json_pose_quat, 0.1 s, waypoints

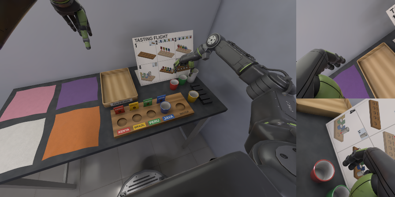R 573 -405 122, -1 0 -100, 70 71 -1, 74, tips 15 2 124, 24 91 125, 7 92 125, -10 40 66, -22 39 59. L 588 51 372, 0 0 -100, -100 0 0, 96, tips 15 12 123, 21 -106 124, 4 -106 125, -13 -107 122, -28 -104 102. Base. Head -18 50. Camera 97 -26 553, 61 -20 -77, -31 -95 0
{"right": {"position": [0.573, -0.405, 0.122], "rotation": [0.007, -0.381, -0.924, 0.002], "gripper": 0.074, "thumb": [0.015, 0.002, 0.124], "index": [0.024, 0.091, 0.125], "middle": [0.007, 0.092, 0.125], "ring": [-0.010, 0.040, 0.066], "little": [-0.022, 0.039, 0.059]}, "left": {"position": [0.588, 0.051, 0.372], "rotation": [0.000, -0.707, 0.707, 0.001], "gripper": 0.096, "thumb": [0.015, 0.012, 0.123], "index": [0.021, -0.106, 0.124], "middle": [0.004, -0.106, 0.125], "ring": [-0.013, -0.107, 0.122], "little": [-0.028, -0.104, 0.102]}, "base": [0.000, 0.000, 0.000], "head": [-0.314, 0.871]}

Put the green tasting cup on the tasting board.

{"right": {"position": [0.590, -0.422, 0.107], "rotation": [0.004, -0.361, -0.932, 0.003], "little": [-0.021, 0.039, 0.059]}, "left": {"position": [0.588, 0.052, 0.372], "rotation": [0.000, -0.707, 0.707, 0.000]}, "base": [0.000, 0.000, -0.001], "head": [-0.318, 0.872]}
